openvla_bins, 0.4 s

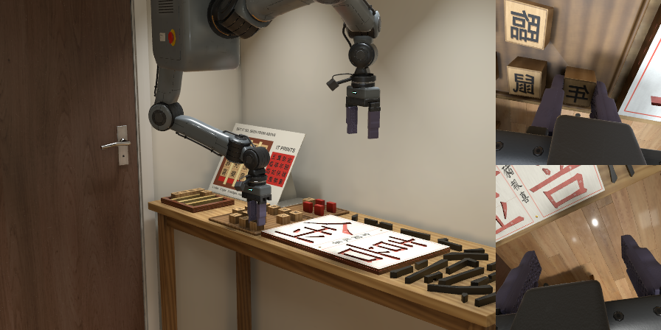R 311 -91 2074, 2 98 19, 41 17 -90, 94. L 30 182 2509, 1 98 19, 64 14 -75, 33. Base. Camera 692, -2 -98 -19

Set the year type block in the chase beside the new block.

128 128 128 128 128 128 255 122 104 133 128 128 128 0 128 128 128
